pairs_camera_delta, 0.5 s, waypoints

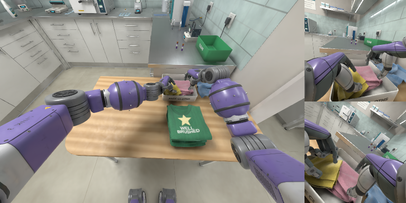R 222 -113 638, -4 45 89, -20 -88 43, 39, tips 15 10 125, 15 84 125, 7 43 74, -10 40 66. L 135 -87 620, 69 29 66, 5 90 -44, 25, tips 15 -19 125, 15 -75 125, 6 -44 74, -10 -40 66. Base. Head 0 52. Camera 1310, 0 -62 -78

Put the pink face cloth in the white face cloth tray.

R: position x=+0 y=+0 z=+0 grip=+1 thumb thumb_x=+0 thumb_y=-1 thumb_z=+0 index index_x=+0 index_y=+0 index_z=+0 middle middle_x=+0 middle_y=+0 middle_z=+0 ring ring_x=+0 ring_y=+0 ring_z=-1 | L: position x=-15 y=-30 z=-35 rotation rx=+2.7 ry=-7.3 rz=+5.6 grip=+1 thumb thumb_x=+0 thumb_y=-1 thumb_z=+0 index index_x=+0 index_y=+1 index_z=+0 middle middle_x=+0 middle_y=+0 middle_z=+0 ring ring_x=+0 ring_y=+0 ring_z=-1
